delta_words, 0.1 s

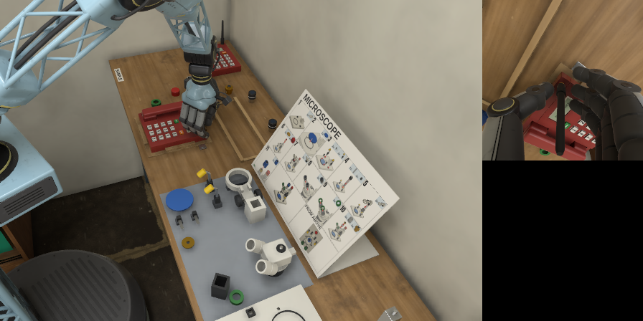R -82 867 980, 0 100 -1, -56 0 -83, 27, tips 0 -26 176, 30 24 178, 0 24 178, -30 23 178. Base. Camera 933, 4 72 69, 100 -5 0

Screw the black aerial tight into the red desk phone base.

R right 0 tipaway 0 close 6t500504500i500497500m500496500r500495500 B500500500
